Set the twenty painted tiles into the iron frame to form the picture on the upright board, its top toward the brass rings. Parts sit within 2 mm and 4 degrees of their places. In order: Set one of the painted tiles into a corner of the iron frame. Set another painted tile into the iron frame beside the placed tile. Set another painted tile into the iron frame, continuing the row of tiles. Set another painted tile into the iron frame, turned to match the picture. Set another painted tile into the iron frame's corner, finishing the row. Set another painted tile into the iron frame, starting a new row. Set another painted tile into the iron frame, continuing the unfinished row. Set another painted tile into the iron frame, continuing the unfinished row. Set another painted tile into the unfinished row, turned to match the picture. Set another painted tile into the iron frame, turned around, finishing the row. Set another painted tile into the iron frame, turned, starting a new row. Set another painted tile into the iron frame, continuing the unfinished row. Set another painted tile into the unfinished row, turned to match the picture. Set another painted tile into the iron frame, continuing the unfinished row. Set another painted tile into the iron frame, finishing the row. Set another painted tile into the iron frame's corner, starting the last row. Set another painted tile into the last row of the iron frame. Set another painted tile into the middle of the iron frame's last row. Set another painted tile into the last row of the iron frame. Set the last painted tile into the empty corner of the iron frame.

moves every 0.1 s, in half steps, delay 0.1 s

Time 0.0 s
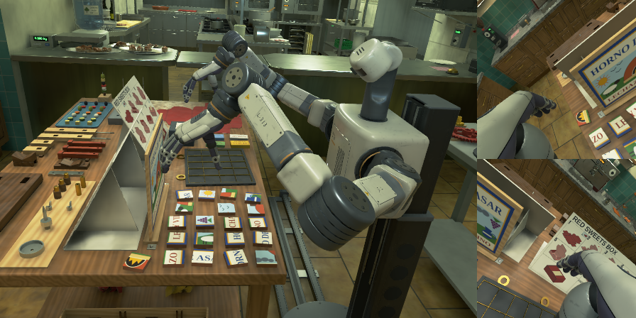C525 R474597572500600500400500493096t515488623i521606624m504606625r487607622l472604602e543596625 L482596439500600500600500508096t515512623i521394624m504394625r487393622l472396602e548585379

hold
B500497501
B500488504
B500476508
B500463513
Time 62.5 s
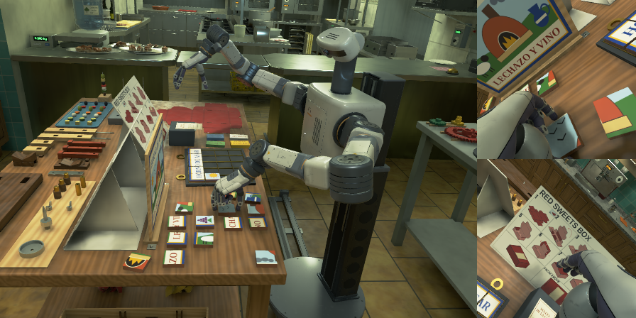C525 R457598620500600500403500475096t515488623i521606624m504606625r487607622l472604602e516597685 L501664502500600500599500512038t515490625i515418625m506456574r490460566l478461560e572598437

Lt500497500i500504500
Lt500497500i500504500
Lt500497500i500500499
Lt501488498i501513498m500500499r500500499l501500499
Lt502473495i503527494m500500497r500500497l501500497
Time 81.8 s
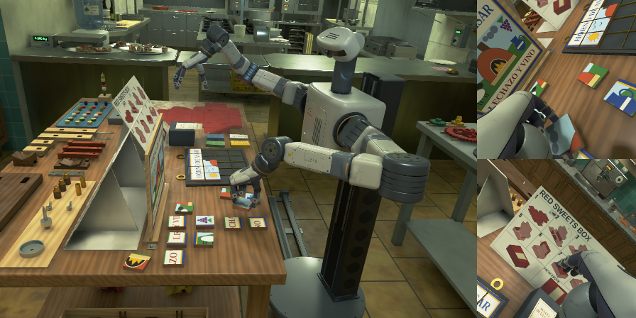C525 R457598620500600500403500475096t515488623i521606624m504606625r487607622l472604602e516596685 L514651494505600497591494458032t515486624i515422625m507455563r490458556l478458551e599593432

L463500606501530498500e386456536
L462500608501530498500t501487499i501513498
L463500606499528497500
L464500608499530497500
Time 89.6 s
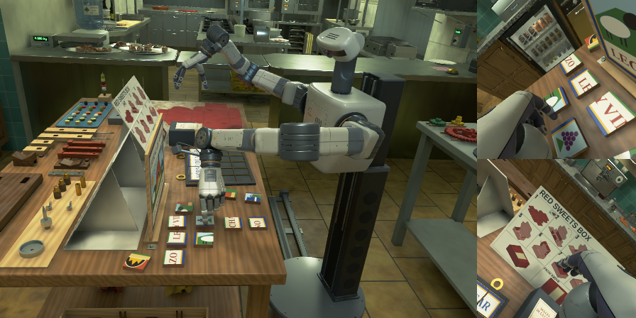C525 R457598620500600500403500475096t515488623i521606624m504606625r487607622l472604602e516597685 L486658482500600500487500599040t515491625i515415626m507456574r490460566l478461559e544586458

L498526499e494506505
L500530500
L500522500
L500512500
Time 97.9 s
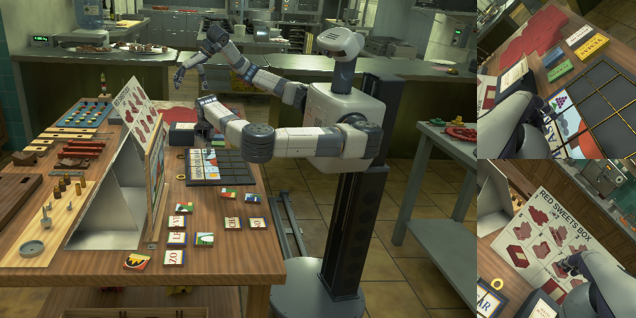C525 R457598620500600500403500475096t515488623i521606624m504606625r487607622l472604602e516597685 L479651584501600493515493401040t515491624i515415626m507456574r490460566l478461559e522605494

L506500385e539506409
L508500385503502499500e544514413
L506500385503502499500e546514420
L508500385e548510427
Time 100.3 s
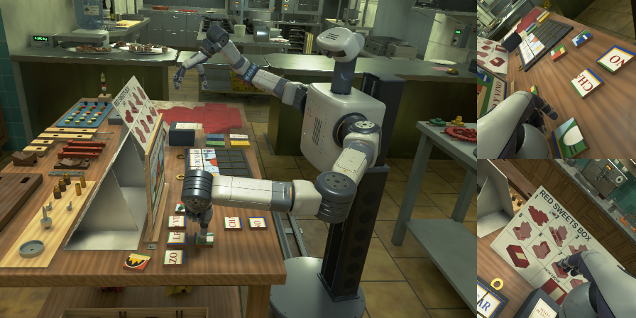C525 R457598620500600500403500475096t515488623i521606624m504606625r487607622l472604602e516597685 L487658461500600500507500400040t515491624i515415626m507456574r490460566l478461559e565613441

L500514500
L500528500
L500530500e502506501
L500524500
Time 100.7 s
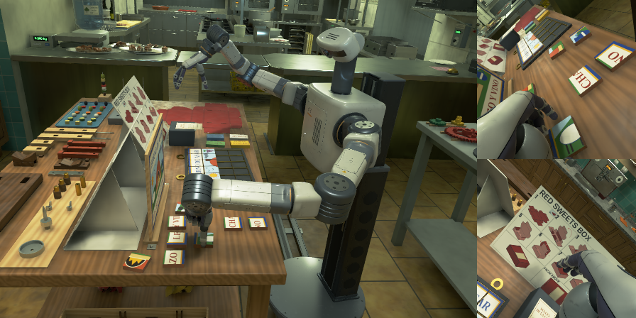C525 R457598620500600500403500475096t515488623i521606624m504606625r487607622l472604602e516597685 L487661461500600500507500400040t515491624i515415626m507456574r490460566l478461559e565614441

hold
L500506500
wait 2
Lt500495500i500504500
hold
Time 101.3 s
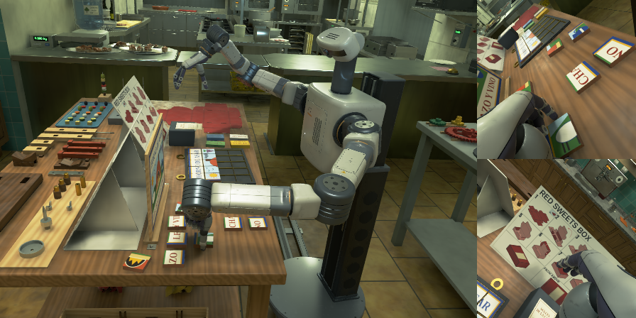C525 R457598620500600500403500475096t515488623i521606624m504606625r487607622l472604602e516597685 L487664461500600500507500400040t515491624i515415626m507456574r490460566l478461559e565615441

Lt500495500i500504500
Lt500496500i500504500
Li500504500
Lt500496500i500506500
Lt501481497i501520496m500500498r500499498l501499498
Lt503467492i504532491m500500497r500500497
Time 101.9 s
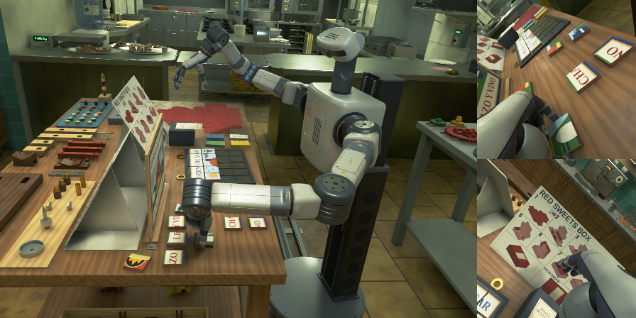C525 R457598620500600500403500475096t515488623i521606624m504606625r487607622l472604602e516597685 L487663461500600500507500400033t515486624i515421626m507456574r490460566l478461559e565615441

L500498500t503465491i504533491m500500497l501499497
L500488500t502468492i503530492m500500497r500500497
L501476503t502472494i501526494m500500497r500500497l500500498
L503460511500492500500t502477496i501522496m500500497r500500497l500500498
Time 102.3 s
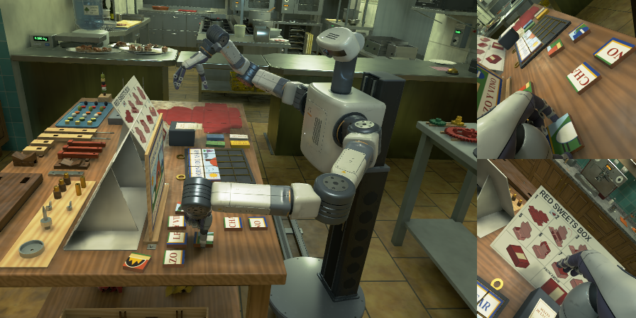C525 R457598620500600500403500475096t515488623i521606624m504606625r487607622l472604602e516597685 L487662461500600500507500400030t515485624i515422625m507456570r490460562l479460556e565614441

L504450526502482501500t502483497i502516497m500500497r500500497l500500498
L507450550504466501500t501487498i501512498m500500497l500499498
L512462575504456501500t500490499i501509499m500500497r500499497l500499498e553486477
L517478593504448501500t500492499i501508499m500500497l500499498e551486478
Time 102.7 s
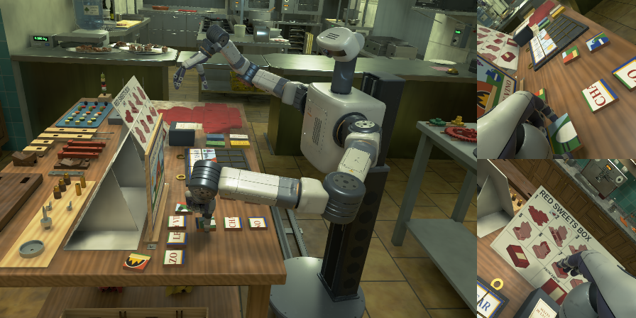C525 R457598620500600500403500475096t515488623i521606624m504606625r487607622l472604602e516597685 L488653469500600501524501403031t515485624i515421625m507456566r490460559l479460553e569612439

L517490602506448502500t500489499i501511499m500499498e545492483
L517498606505446504500t501485498i502515498r500499499l500499499e538494487
L515500605505446504500t501482497i502517497m500499499e526492491
L517500606505446504500i502518497e507490498
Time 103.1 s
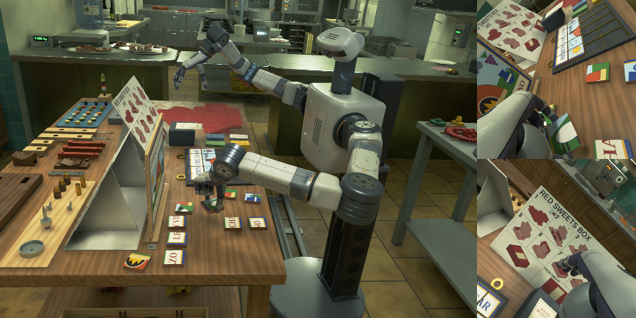C525 R457598620500600500403500475096t515488623i521606624m504606625r487607622l472604602e516597685 L491651489497600503558504418032t515485624i515421625m507455564r490459557l478459552e578610435

L517500608505448504500i501517497r499499499e486490504
L517502606505448506500
L517500606505448506500
L515498605503446505500t501484498i502516498r500499499
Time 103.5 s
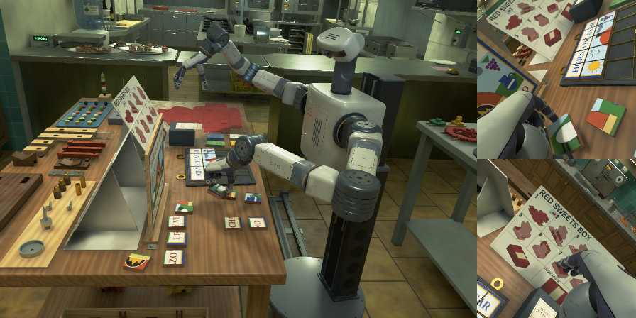C525 R457598620500600500403500475096t515488623i521606624m504606625r487607622l472604602e516597685 L495651511493600504583508445032t515485624i515422625m507455563r490458556l478458551e576608435

L515500607503446505500
L515502607503446505500t501485498i502515498
L515506607503446505500
L515512607500444506500e362516621
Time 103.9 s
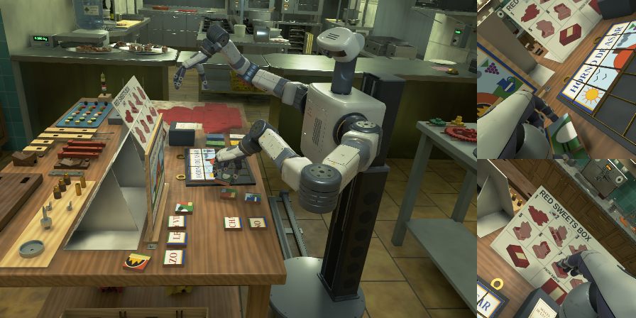C525 R457598620500600500403500475096t515488623i521606624m504606625r487607622l472604602e516597685 L498651533489599502597512480032t515485624i516422625m507455563r490457556l478458551e557610445

L514518603500448506500t501484498e375518639
L511520581499458504500e408520620
L509522553499472502500e447522584
L506516523499486502500
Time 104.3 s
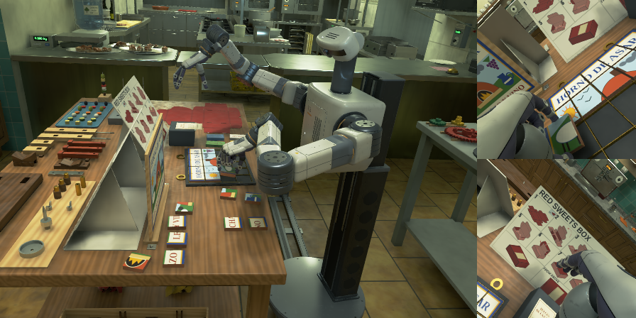C525 R457598620500600500403500475096t515488623i521606624m504606625r487607622l472604602e516596685 L501655552485599498598515512032t515485624i516421625m507455563r490457556l478458551e533614470

hold
hold
hold
L500510500499498497500
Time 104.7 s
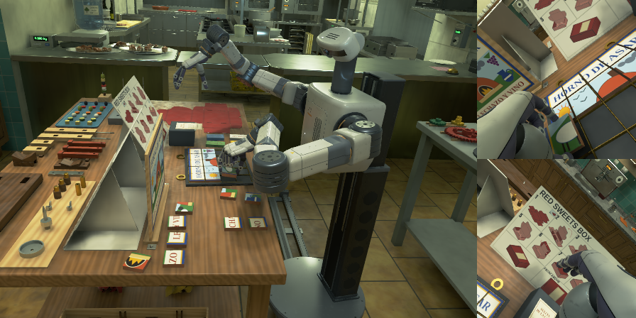C525 R457598620500600500403500475096t515488623i521606624m504606625r487607622l472604602e516597685 L501656553484599498597516516032t515485624i516421625m507455563r490457556l478458551e530616475

L500518500499496496500
L500522500
L501520498
L501514498
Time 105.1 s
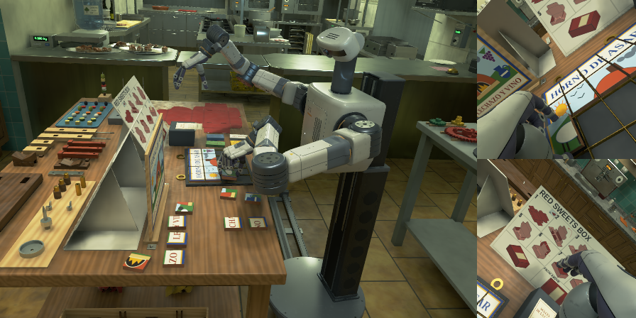C525 R457598620500600500403500475096t515488623i521606624m504606625r487607622l472604602e516597685 L501660553486599497597514517032t515485624i516421625m507455563r490457556l478458551e530618476

L500508500
L500504500
hold
hold
Lt500492499i500508499
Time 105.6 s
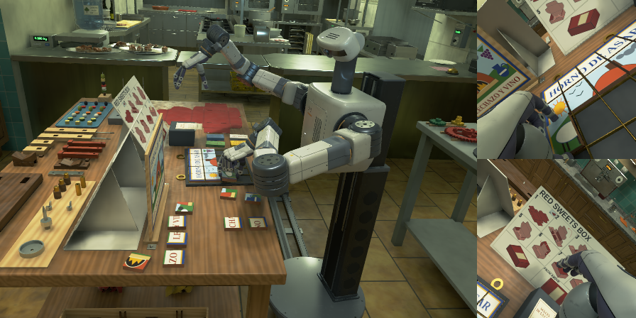C525 R458598620500600500403500475096t515488623i521606624m504606625r487607622l472604602e516597685 L501661553485599497597515517032t515485624i515421625m507455563r490457556l478458551e531619475

Lt500499500i500500501
Lt500502500i500498500
L500502500t500504500i500496500
Lt500506500i500494500m500501503r500501502l500501501
Li500494500m500501506r500503503l501502505
Lt500502500i500495500r500501505l500501503
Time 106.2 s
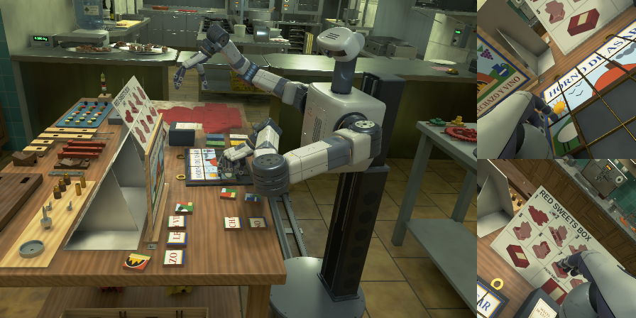C525 R457598620500600500403500475096t515488623i521606624m504606625r487607622l472604602e516597685 L501661553486599497597515517038t515489624i515418626m507455563r490457556l478458551e531619476

Li500497499m500500506r500501503l501502504
Li500500499m500500506r500500502l501502503
Li500502500r500499504
Lr500499504l500500502
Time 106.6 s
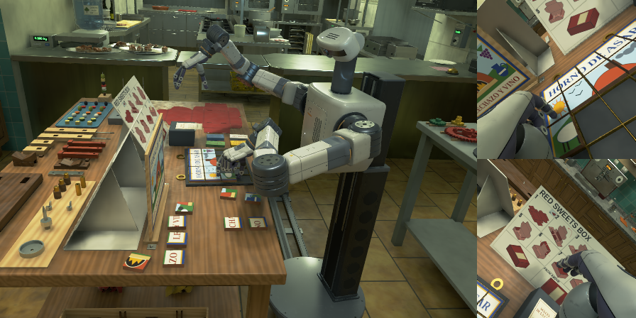C525 R457598620500600500403500475096t515488623i521606624m504606625r487607622l472604602e516597685 L501661553486599497597514517042t515492624i515413625m507456571r490459561l479461556e531619476

hold
L500494500r500500502l500500501
L500484500r500501501l500500501
L497472495
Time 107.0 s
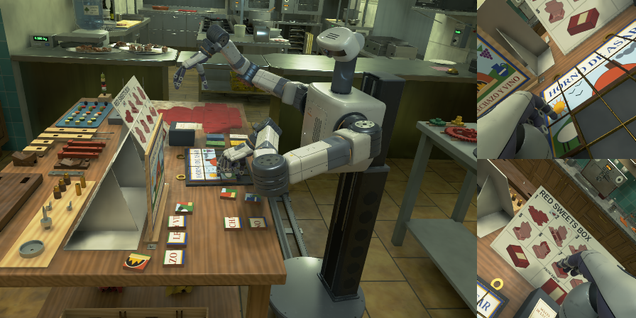C525 R457598620500600500403500475096t515488623i521606624m504606625r487607622l472604602e516597685 L501661553486599497597514517041t515491624i515415625m507456574r490458565l478461558e531619476

L490464484501502498500r500501501
L478462464501504496500e520470462
L463466443502506494500e535470440
L452476424502506494500e550478426
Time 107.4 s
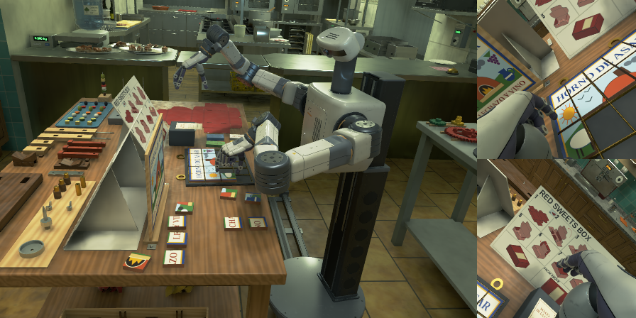C525 R457598620500600500403500475096t515488623i521606624m504606625r487607622l472604602e516596685 L499654550487599497598513516041t515491624i515415625m507456574r490460566l478461559e532615472

L444488411502506494500e560488422
L439494406502506494500e562490427
L442500404500506494500e556490442
L441500406500506494500
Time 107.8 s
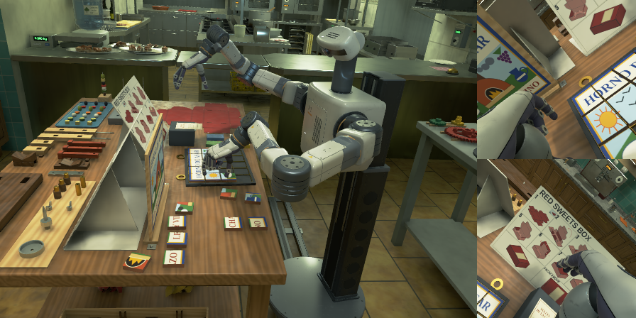C525 R457598620500600500403500475096t515488623i521606624m504606625r487607622l472604602e517596685 L490651535491600499599509512041t515491624i515415625m507456574r490460566l478461559e543611457

L441506406500508494500
L439512406502508494500
L439520406502506494500
L450524419500504494500
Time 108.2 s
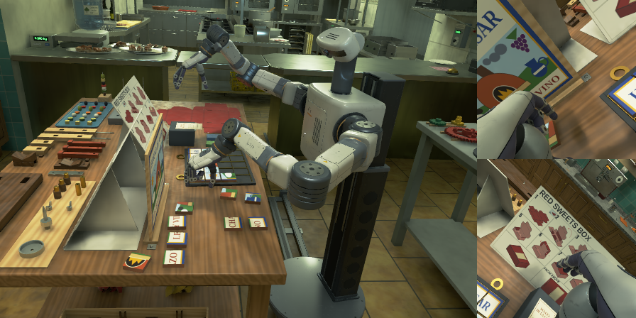C525 R457598620500600500403500475096t515488623i521606624m504606625r487607622l472604602e516597685 L476652513497600499600503506041t515491624i515415625m507456574r490460566l478461559e553611448

L463528443499504496500
L480526469
L492516487
hold
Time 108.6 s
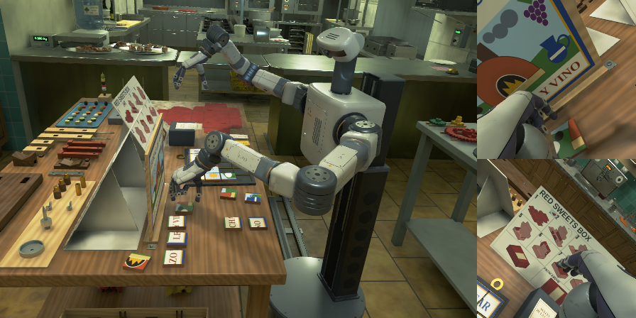C525 R457598620500600500403500475096t515488623i521606624m504606625r487607622l472604602e516597685 L468658501500600500600500503041t515491624i515415625m507456574r490460566l478461559e556613446

hold
hold
L502512501
L502524501
L500530500
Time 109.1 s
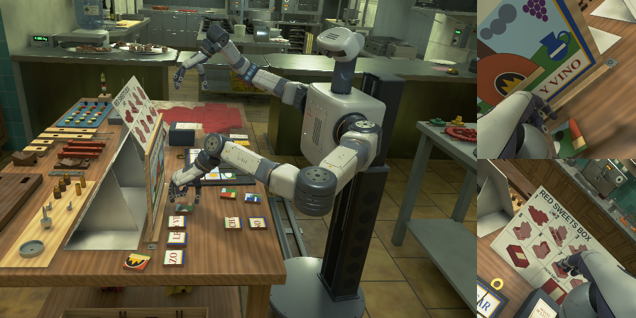C525 R457598620500600500403500475096t515488623i521606624m504606625r487607622l472604602e516597685 L468659500500600500600500503041t515491624i515415625m507456574r490460566l478461559e556613446

L500524500
L500514500e500498500
L500504500500502500500
hold
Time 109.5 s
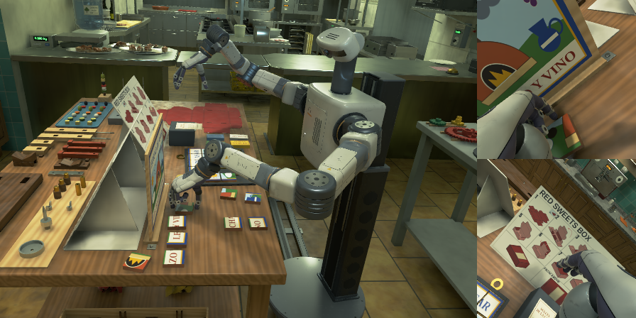C525 R457598620500600500403500475096t515488623i521606624m504606625r487607622l472604602e516597685 L468664500500600500600500503041t515491624i515415625m507456574r490460566l478461559e556615446

hold
Lt500496500i500505500
hold
Lt500496500i500505500
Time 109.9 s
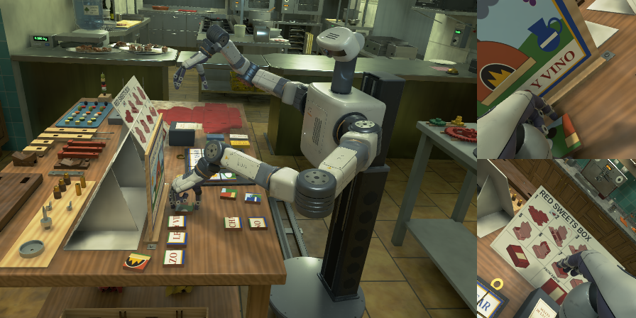C525 R457598620500600500403500475096t515488623i521606624m504606625r487607622l472604602e516597685 L468664500500600500600500503038t515490624i515417625m507456574r490460566l478461559e556615446

Lt500496500i500505500
Li500504500
Lt500501500i500501500
Lt501486498i501514498m500500499r500500499l501499499
Lt502472494i503528493m500500497r500500497l501499498
L500498500t503463490i504535489l501499497
L500488500t502469493i503531492m500500497r500500497
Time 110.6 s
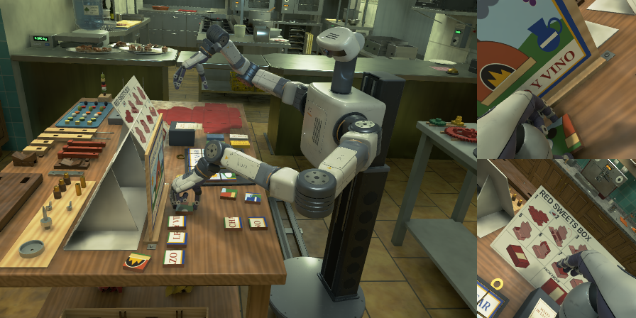C525 R457598620500600500403500475096t515488623i521606624m504606625r487607622l472604602e516597685 L468664500500600500600500503031t515486624i515423625m507456572r490460564l479460558e556615446

L501474503t502472494i504528493m500500497r500500497l500500498
L505458512500498500500t501477496i504523495m500500497r500500497l500500498
L513450525501498503500t501483497i503517497m500500497r500500497l500500498
L522452551501496504500t500487498i500513498m500500497r500500497l501499498
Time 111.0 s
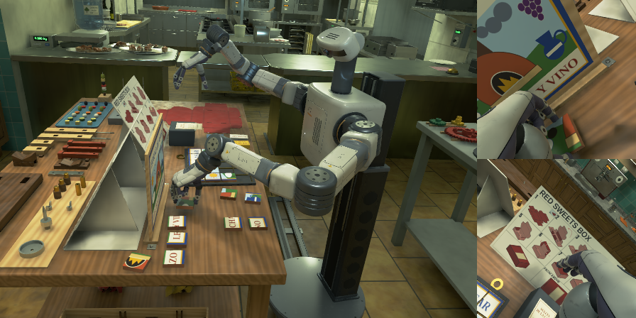C525 R457598620500600500403500475096t515488623i521606624m504606625r487607622l472604602e516597685 L469658502500600500600500503031t515486624i516423625m507456568r490460561l479460555e556613446

L534462573500496506500t500490499i500510499m500500497l500499498
L541478590500496506500t500491499m500500497r500499497l500499498
L544490595498494506500t500489499m500500497l500499498e458494533
L546496602498494506500t501487498i502513498m500499498e448496545
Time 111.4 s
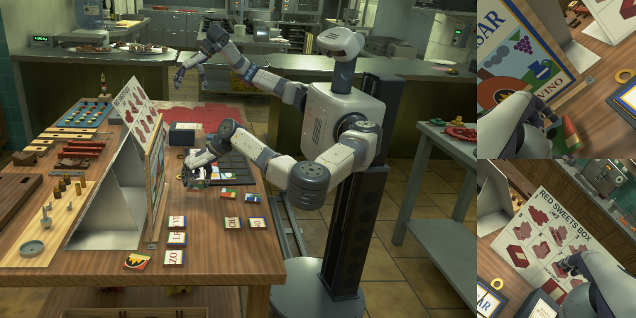C525 R457598620500600500403500475096t515488623i521606624m504606625r487607622l472604602e516597685 L476651517495600500600505506032t515486624i515422625m507456565r490459558l479459552e552611449

L546498602500494506500t501485498i502514498r499499499l500499499e447500550
L548500603500496506500i501515498m500499499e444504560
L546502600498496506500t501484498i501516497r500499499e441504568
L546504600498494506500t501483498i501517497r500499499e440508580
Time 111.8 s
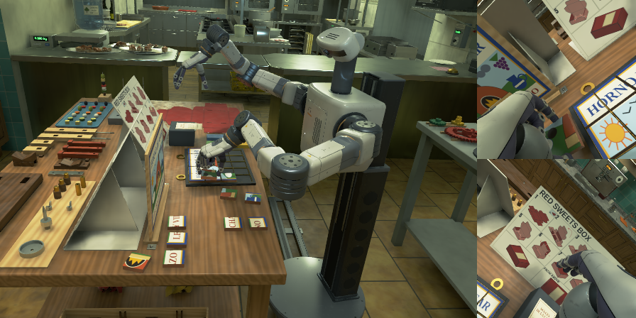C525 R457598620500600500403500475096t515488623i521606624m504606625r487607622l472604602e516597685 L485651538490600499599510510032t515486624i515422625m507455563r490458556l478458551e541611459

L546508600500494506500t501484498i502516497e442506587
L546512600500494506500i502515498
L545518598498496506500
L535520576499496504500t501485498i501514498
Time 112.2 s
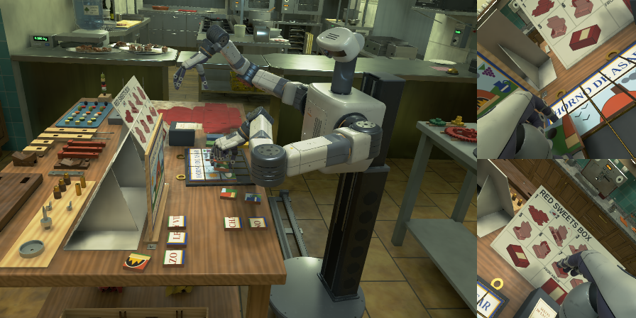C525 R457598620500600500403500475096t515488623i521606624m504606625r487607622l472604602e516597685 L495653559486599498598515515032t515486624i515423625m507455563r490457556l478458551e529612477

L523522549
L510514522
L505506506
Lt501486499
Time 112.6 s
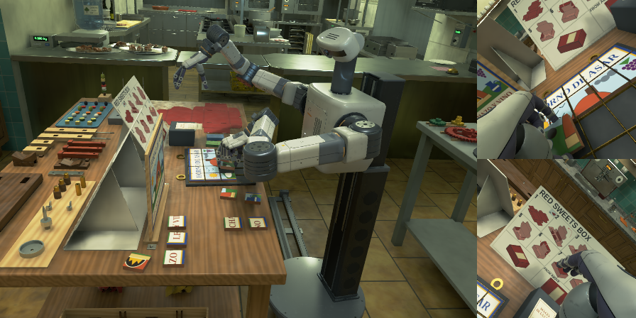C525 R457598620500600500403500475096t515488623i521606624m504606625r487607622l472604602e516597685 L499656568484599497597516516032t515486624i515422625m507455563r490457556l478458551e524616490

hold
L500500500
L500508500
L500518500499500502500
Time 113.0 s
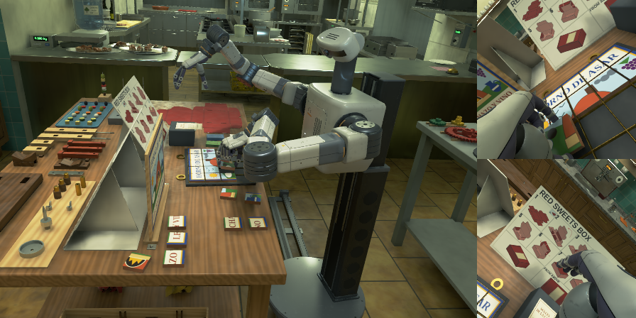C525 R457598620500600500403500475096t515488623i521606624m504606625r487607622l472604602e516597685 L499656568484599497597516516033t515486625i515422625m507455563r490457556l478458551e524616490

L500522500
L500518500
L500514500
L500510500
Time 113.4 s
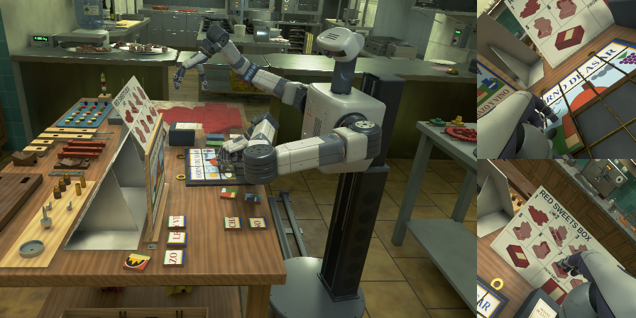C525 R457598620500600500403500475096t515488623i521606624m504606625r487607622l472604602e516597685 L499660568484599497597517516033t515486625i515422625m507455563r490457556l478458551e524618490

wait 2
Lt501489499i501510499
Lt500496500i500504500
Lt500501500i500499500
Lt500503500i500497500
Lt500505500i500495500
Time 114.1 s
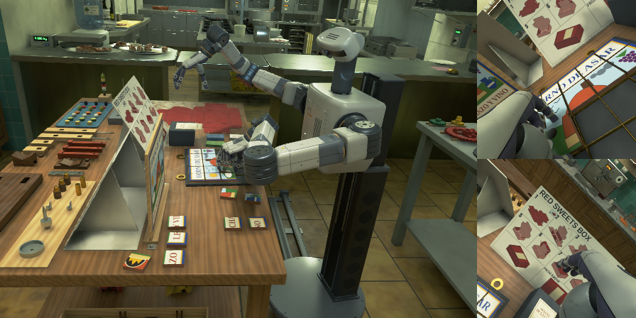C525 R457598620500600500403500475096t515488623i521606624m504606625r487607622l472604602e516597685 L499661568483599497597517516034t515487625i515421626m507455563r490457556l478458551e524619490

Lt500505500i500494500m500501505r500500503l501502503
Lt500503500i500496500m500502507r500501504l500501503
Lt500500499m500501508r500502507l501502505
Lt500499500m500500506r500501504l500501503
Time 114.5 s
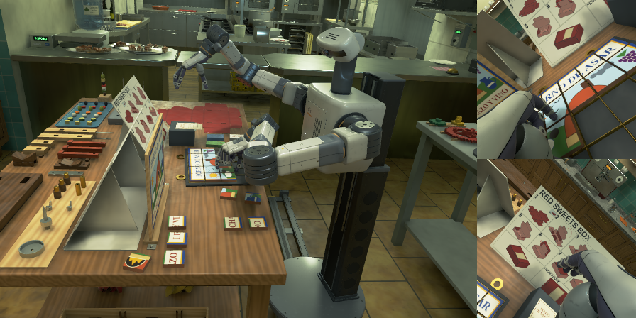C525 R457598620500600500403500475096t515488623i521606624m504606625r487607622l472604602e516597685 L499661568484599497597517516041t515492625i515415626m507456567r490458558l478459553e524619490

L500490500m500500505r500500504
L499476497r500500502l500500502e498480499
L495464488500502500500r500500502
L492462472r500500502
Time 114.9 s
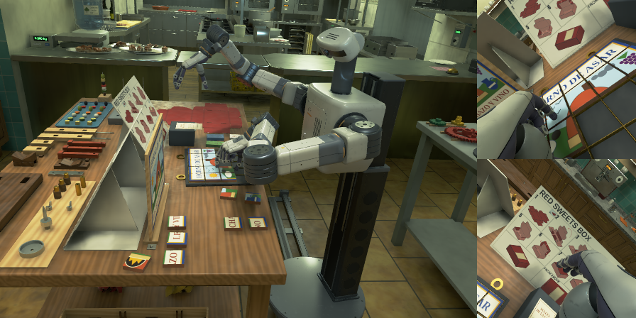C525 R457598620500600500403500475096t515488623i521606624m504606625r487607622l472604602e516597685 L499659568484599497597517516040t515491625i515415626m507457574r490459563l478460556e524617490

L483466447501504498500r500500502l500500502
L475472419499506496500
L471482399499508496500r500501501
L473492391501508496500e567488391
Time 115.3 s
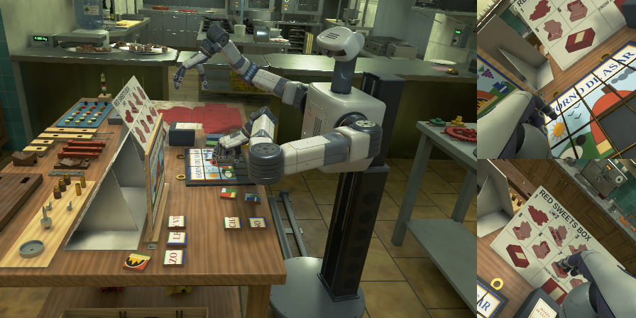C525 R457598620500600500403500475096t515488623i521606624m504606625r487607622l472604602e516597685 L495652558485599498598515513040t515491625i515415626m507457574r490459566l478460559e528613478

L475498385501508496500l501501501e580490391
L477498386501508496500e585490403
L479500387501506496500e588494412
L479500385501506496500e591494422
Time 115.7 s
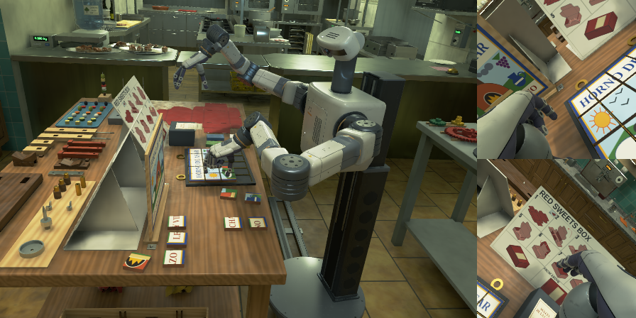C525 R457598620500600500403500475096t515488623i521606624m504606625r487607622l472604602e517596685 L490651535488599499599512507040t515491625i515415626m507457574r490460566l479461560e544611456

L479500385501508496500e592494432
L479500385501508498500e589496444
L481500387499506497500e582494452
L479500385499506497500e574490462
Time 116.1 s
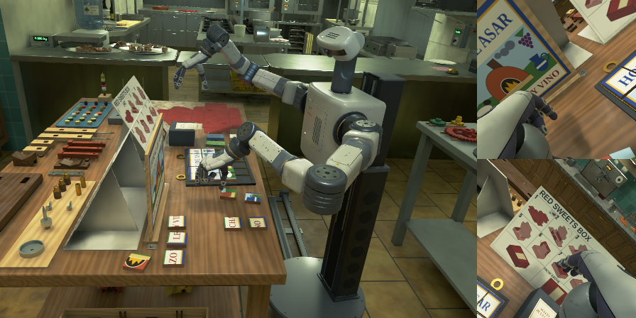C525 R457598620500600500403500475096t515488623i521606624m504606625r487607622l472604602e517596685 L486651511490600500600510502040t515491625i515415626m507457574r490460566l479461560e562610442

L479500387501508496500
L478500388501508496500
L474500387499506496500
L472500389499506497500
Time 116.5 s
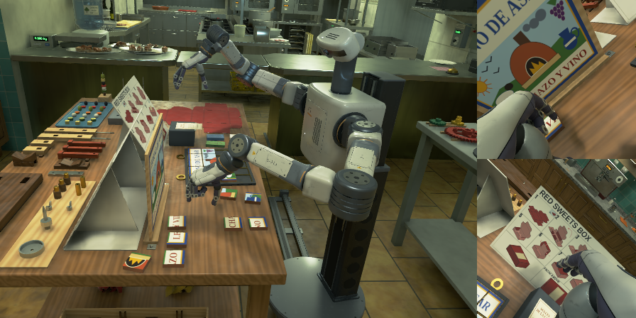C525 R457598620500600500403500475096t515488623i521606624m504606625r487607622l472604602e516597685 L482651490493600500600507497040t515491625i515415626m507457574r490460566l479461560e576608436

L468500387499508497500
L465500389499508497500
L458500393499508497500
L450500399499506497500
